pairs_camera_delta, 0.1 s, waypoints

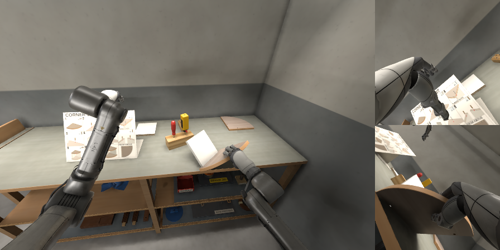R 216 161 688, -12 1 99, -52 -85 -6, 11, tips 16 36 133, 26 63 135, 7 64 136, -12 65 132. L -331 -71 613, -23 46 86, 6 89 -46, 104, tips 9 10 133, 25 -112 135, 6 -113 135, -11 -113 131. Base. Head -7 32. Camera 613, 0 -85 -53

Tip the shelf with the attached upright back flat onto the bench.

R: position x=+15 y=+36 z=+10 rotation rx=+8.5 ry=-5.8 rz=+9.0 grip=-11 thumb thumb_x=+6 thumb_y=+45 thumb_z=-25 index index_x=-6 index_y=-27 index_z=-13 middle middle_x=-1 middle_y=-15 middle_z=-8 ring ring_x=+0 ring_y=-7 ring_z=-3 | L: position x=-1 y=+0 z=+1 thumb thumb_x=+0 thumb_y=+0 thumb_z=+0 index index_x=+1 index_y=-1 index_z=+0 middle middle_x=+0 middle_y=+0 middle_z=+0 | base forward=+0 left=+0 turn_left=+0.0 | head pan=+0.6 tilt=+0.0
